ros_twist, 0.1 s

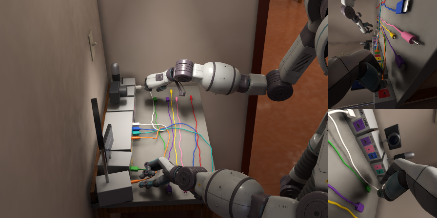R 748 -304 75, 26 -60 -76, 96 25 13, 8, tips 21 38 153, 24 78 155, 9 54 93. L 654 282 42, 83 14 -54, -23 97 -11, 7, tips 21 -39 153, 23 -78 155, 9 -55 93. Base. Camera 327 1274 1084, 19 -80 -57, -98 -21 -4

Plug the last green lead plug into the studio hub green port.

right_twist: {linear: {x: 0.000, y: 0.000, z: 0.000}, angular: {x: 0.00, y: 0.00, z: 0.00}}
right_gripper: {position: 0.008}
right_thumb: {thumb_x: 0.000, thumb_y: 0.000, thumb_z: 0.000}
right_index: {index_x: 0.000, index_y: 0.000, index_z: 0.000}
right_middle: {middle_x: 0.000, middle_y: 0.000, middle_z: 0.000}
left_twist: {linear: {x: -0.026, y: -0.002, z: 0.037}, angular: {x: 0.00, y: 0.00, z: 0.00}}
left_gripper: {position: 0.007}
left_thumb: {thumb_x: 0.000, thumb_y: 0.000, thumb_z: 0.000}
left_index: {index_x: 0.000, index_y: 0.000, index_z: 0.000}
left_middle: {middle_x: 0.000, middle_y: 0.000, middle_z: 0.000}
cmd_vel: {linear: {x: 0.000, y: 0.000}, angular: {z: 0.00}}
